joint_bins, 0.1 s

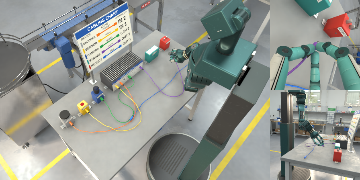R joints 66 23 84 44 -106 18, 416 -402 88, 68 -34 -65, -9 -92 38, 5, tips 0 -9 149, 9 5 153, -11 6 151. Torso joints 711. Base. Camera -76 696 1311, 35 -46 -82, -80 -61 0

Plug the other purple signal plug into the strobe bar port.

122 130 123 128 127 119 25 128 128 128 128 128 128 128 128 128 128 128 128 128
